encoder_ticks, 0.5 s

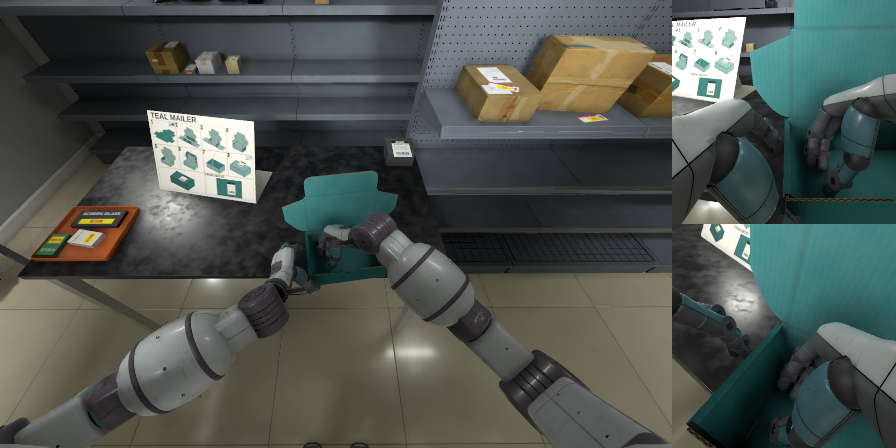R joints 38 25 -41 105 35 -66 32, 594 29 758, -22 30 -93, 93 34 -11, 34, tips 21 30 154, 30 87 155, 6 82 154. L joints 25 42 -49 125 -15 -62 102, 543 85 790, 34 -42 -84, -90 -41 -15, 102, tips 21 4 154, 27 -116 155, 6 -121 154. Torso joints 509. Base. Head 0 52. Camera 168 -1 1474, 62 0 -78, 0 -100 0
2478,2328,1581,3241,2445,1297,2412,34,21,30,154,30,87,155,6,82,154,2328,2528,1490,3470,1874,1343,3205,102,21,4,154,27,-116,155,6,-121,154,509,0,0,2048,2048,2636

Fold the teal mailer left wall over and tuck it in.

2483,2315,1577,3241,2449,1281,2420,45,21,30,153,30,86,155,5,105,161,2358,2549,1486,3463,1971,1373,3167,105,21,4,154,30,-122,154,5,-121,154,509,0,0,2048,2048,2636
